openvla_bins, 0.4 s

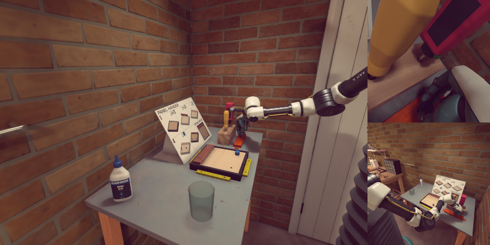R 352 62 1093, 3 95 30, -5 -30 95, 14, tips 15 31 124, 21 60 125, 4 61 126, -12 54 122, -27 56 109. Base. Camera 448, -4 -95 -30

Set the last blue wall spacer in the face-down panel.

110 112 80 128 128 128 0 127 130 128 128 128 128 128 128 128 128 128 128 128 128 128 128 128 128
